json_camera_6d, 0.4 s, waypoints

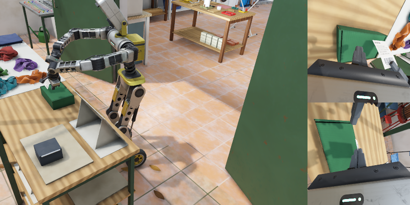R -745 -208 1908, -20 97 -14, -62 -24 -75, 0. L -703 -102 1839, -31 56 77, -53 -77 35, 0. Base. Camera 1114, 6 -84 -55
{"right": {"position": [-0.745, -0.208, 1.908], "rotation": [0.758, 0.059, -0.649, -0.621, -0.237, -0.747], "gripper": 0.000}, "left": {"position": [-0.703, -0.102, 1.839], "rotation": [-0.793, 0.297, -0.532, -0.526, -0.774, 0.352], "gripper": 0.000}, "base": [0.000, 0.000, 0.000]}

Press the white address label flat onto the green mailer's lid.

{"right": {"position": [-0.732, -0.180, 1.913], "rotation": [0.764, 0.055, -0.643, -0.617, -0.233, -0.752], "gripper": 0.000}, "left": {"position": [-0.703, -0.102, 1.839], "rotation": [-0.793, 0.297, -0.532, -0.526, -0.774, 0.352], "gripper": 0.000}, "base": [0.000, 0.000, 0.000]}
